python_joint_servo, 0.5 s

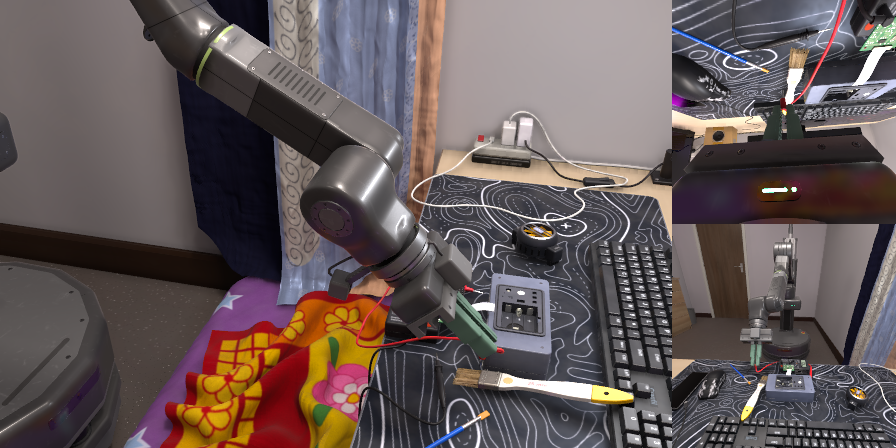R joints 2 83 35 16 19 -19, 916 -73 541, 68 7 -73, -8 100 2, 7. Torso joints 258. Camera 922 -655 1021, -25 82 -51, 96 28 -1
arm.servo_j([0.036, 1.455, 0.613, 0.274, 0.338, -0.330])
arm.gripper.move(0.007)
torso.move(0.258)

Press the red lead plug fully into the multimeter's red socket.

arm.servo_j([0.015, 1.326, 0.858, 0.882, 0.291, -1.068])
arm.gripper.move(0.000)
